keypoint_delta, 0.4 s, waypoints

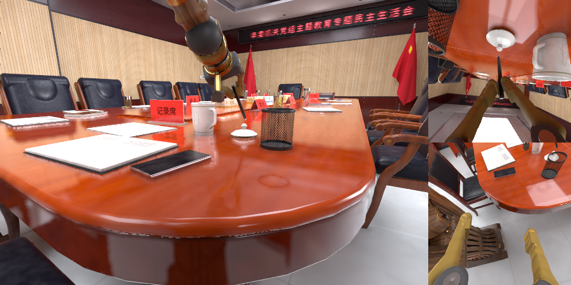R 225 -79 87, -58 68 44, 79 35 51, 100. L 58 -1 621, 37 52 77, -92 34 21, 8. Camera 140, 0 23 97, 100 1 0

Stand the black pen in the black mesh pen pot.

R500500500500500499500500499 L523410475515521476502530474
